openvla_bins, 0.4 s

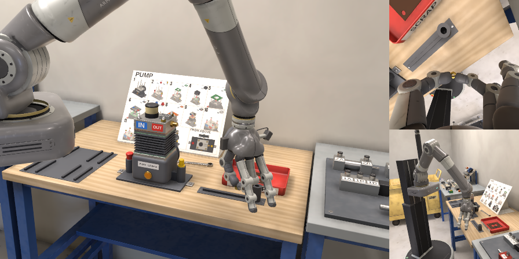R 119 157 1074, -4 95 32, 49 30 -82, 5, tips 0 -17 158, 30 106 170, 0 12 160, -30 106 171. Base. Camera 1354, 4 -94 -33

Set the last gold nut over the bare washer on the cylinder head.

105 86 129 133 36 97 0 128 128 128 128 121 131 128 128 128 128 124 130 128 128 128
